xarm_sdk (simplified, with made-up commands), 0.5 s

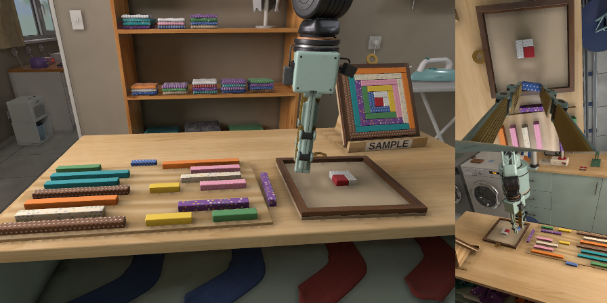R 722 333 80, 0 2 -100, -97 26 0, 48. Base. Camera 105 560 371, 91 -7 -40, -8 -100 0
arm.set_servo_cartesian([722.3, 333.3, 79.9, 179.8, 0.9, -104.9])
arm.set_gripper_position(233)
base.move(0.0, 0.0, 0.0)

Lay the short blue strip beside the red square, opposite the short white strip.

arm.set_servo_cartesian([728.8, 272.3, 63.8, 179.9, 0.2, -92.2])
arm.set_gripper_position(196)
